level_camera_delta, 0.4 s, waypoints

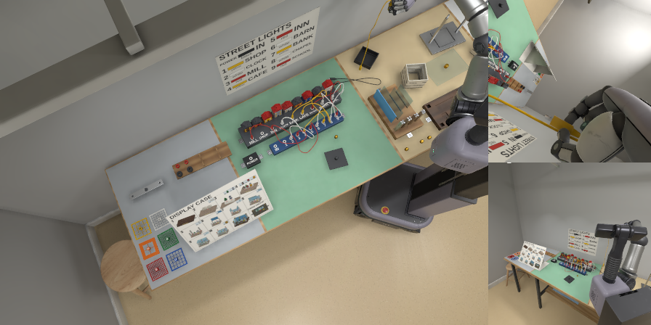R 422 1130 894, -85 50 19, -23 -1 -97, 2, tips 15 28 90, 16 46 91, 6 38 52, -9 37 46. Base. Camera 1687, -9 96 27, 100 9 0

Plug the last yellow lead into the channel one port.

R500500500500500500499t502510495i502491494m500500500r500500500 B500500500
